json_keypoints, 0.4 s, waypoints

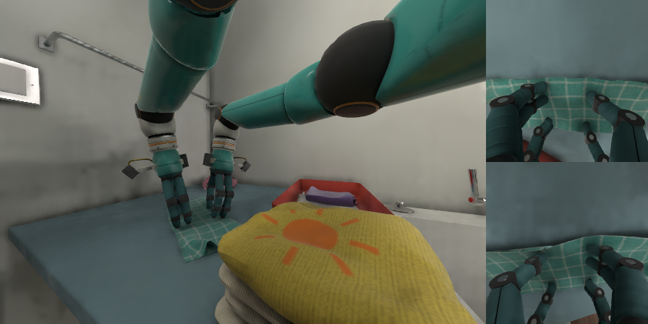R 607 48 21, -11 15 -98, -91 -42 3, 57, tips 0 -38 146, 12 37 147, -12 37 147. L 569 123 20, 4 -19 -98, 91 41 -4, 58, tips 0 38 145, 12 -37 147, -12 -37 147. Base. Head -3 3. Camera 194 -5 157, 100 -5 -5, -5 -100 0
{"right": {"points": [619.6, 29.9, 138.5, 642.0, 64.6, 19.4, 571.7, 32.2, 21.9], "thumb": [0.0, -38.0, 145.6], "index": [11.5, 36.6, 146.8], "middle": [-11.5, 36.5, 146.7]}, "left": {"points": [564.1, 145.2, 137.5, 604.7, 138.4, 18.3, 533.9, 106.8, 21.2], "thumb": [0.0, 37.9, 145.5], "index": [11.5, -37.1, 146.7], "middle": [-11.5, -36.5, 146.8]}, "base": [0.0, 0.0, 0.000], "head": [-0.051, 0.050]}

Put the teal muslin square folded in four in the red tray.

{"right": {"points": [619.5, 29.8, 134.5, 642.1, 64.6, 15.4, 571.4, 32.0, 17.9], "thumb": [0.0, -37.6, 145.3], "index": [11.5, 36.3, 146.9], "middle": [-11.5, 36.2, 146.7]}, "left": {"points": [564.1, 145.3, 133.4, 605.0, 138.6, 14.2, 533.7, 106.8, 17.1], "thumb": [0.0, 37.4, 145.3], "index": [11.5, -37.4, 146.7], "middle": [-11.5, -36.9, 146.4]}, "head": [-0.049, 0.051]}
